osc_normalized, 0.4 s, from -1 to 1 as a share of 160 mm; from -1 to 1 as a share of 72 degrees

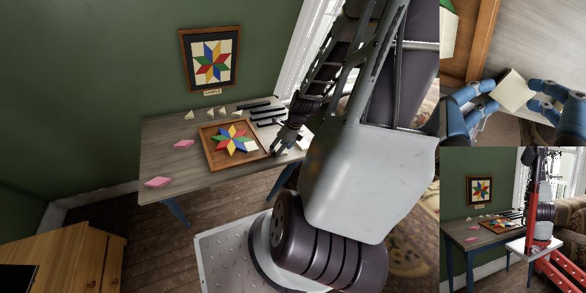R 630 -230 12, 0 0 -100, 38 -92 0, 48, tips 19 -34 133, 18 30 131, -18 30 131, -18 -30 131. Camera 305 167 541, 62 -19 -76, -29 -96 0

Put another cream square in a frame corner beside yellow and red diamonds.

[0.000, 0.000, 0.000, 0.000, 0.000, 0.000, 0.52, 0.000, 0.033, -0.006, 0.000, -0.049, -0.019, 0.000, -0.058, -0.019, 0.000, 0.050, -0.020]
